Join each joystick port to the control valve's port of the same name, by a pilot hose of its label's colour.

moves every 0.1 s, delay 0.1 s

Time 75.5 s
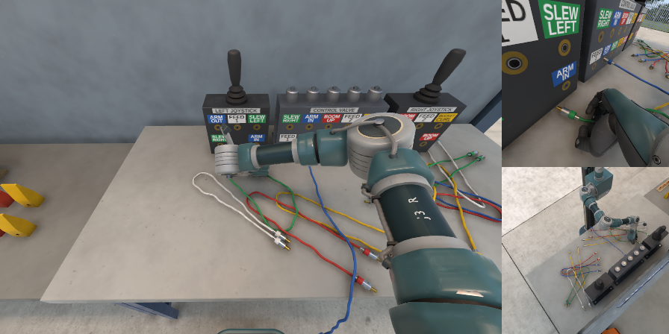C547 R500629371483588543594502534013t517527607i517566608m507544574r490540568l478539559e556557315 E500547

R498500502500501500500
R497500505r500501500
R495500508501503500500
R493500511501505500500r500500499
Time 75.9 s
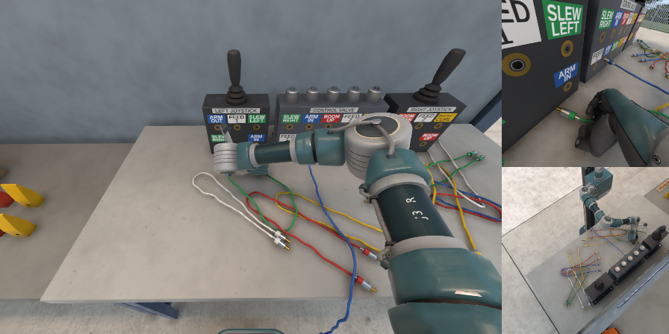C547 R500629373483589543595502533013t517527607i517566608m507544574r490540568l478539559e555557316 E500547

R492500512500505500500r500500499
R494500512500505500500r500500498
R496500509
R497500506r500500498
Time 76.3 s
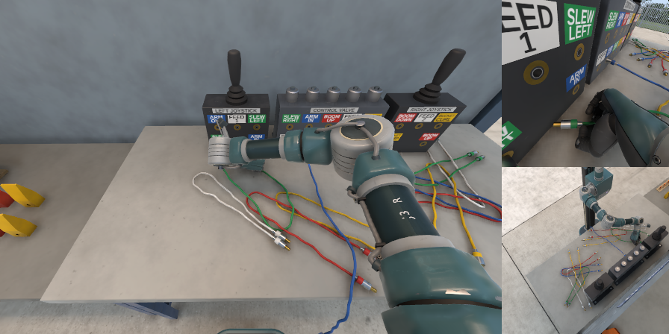C547 R498629378487589544597501525013t517527607i517566608m507544574r490541567l478539559e549558316 E500547

hold
Rt501501500
Rr500499499
hold
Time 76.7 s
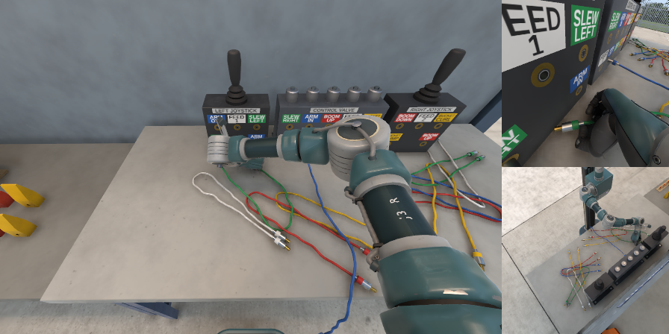C547 R497629379487589545597501525013t517527607i517566608m507544574r490541566l478539559e547559316 E500547

hold
hold
hold
R498499496t500499499i500502500
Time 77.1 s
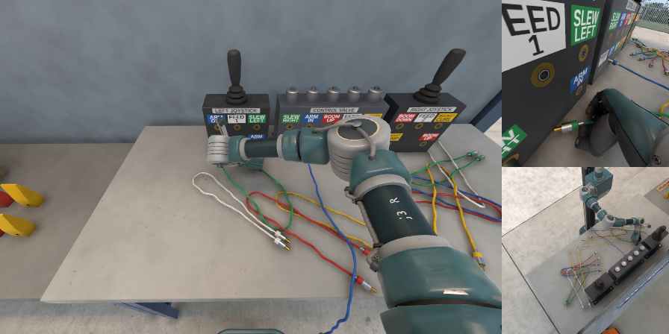C547 R497629379487589545597501526013t517527607i517566608m507544574r490540566l478539559e547559316 E500547

R496499493
R496497491
R497494491t500499500
R499492494
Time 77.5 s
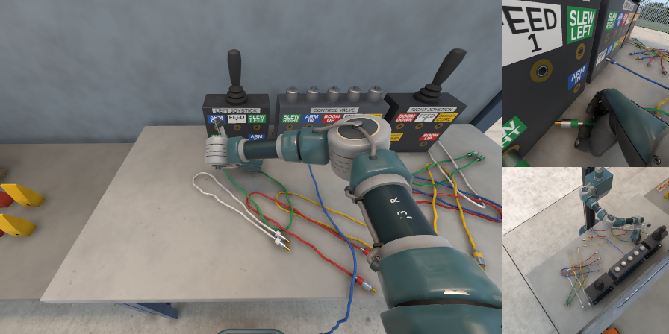C547 R496628376487588545597502526015t518526606i517568608m507544574r490540565l478539559e548558316 E500547

R499491497500499500500r500500501
R498489499500494500500
R498487499500489500500
R498487499500487500500
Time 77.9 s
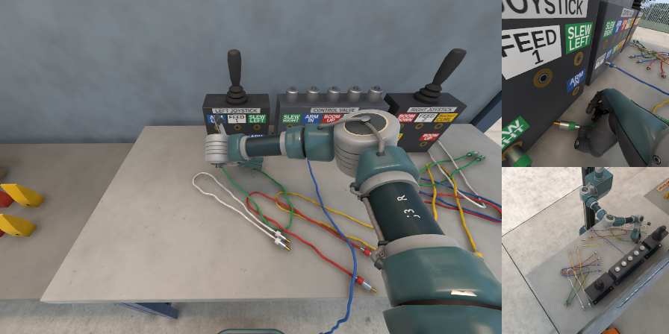C547 R496624375484588544595502531015t518525606i517568608m507544574r490540566l478539559e549556316 E500547

R498490499500487500500
R498492500500489500500
R498495500500493500500
hold
